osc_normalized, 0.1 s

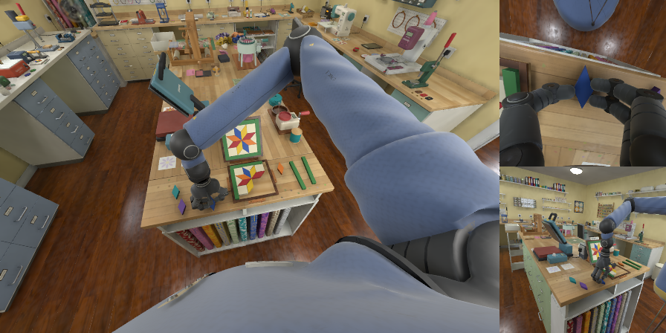R 487 79 15, 1 0 -100, -15 99 0, 23, tips 0 -24 158, 15 21 160, -15 22 160. Base. Head -12 52. Camera 130 -19 714, 59 -13 -80, -22 -98 0

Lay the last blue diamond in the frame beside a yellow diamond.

[-0.001, -0.005, 0.043, 0.000, 0.000, 0.000, 0.90, 0.000, 0.000, 0.000, 0.000, 0.000, 0.000, 0.000, 0.000, 0.000, 0.000, 0.000, 0.000, 0.000, 0.000]
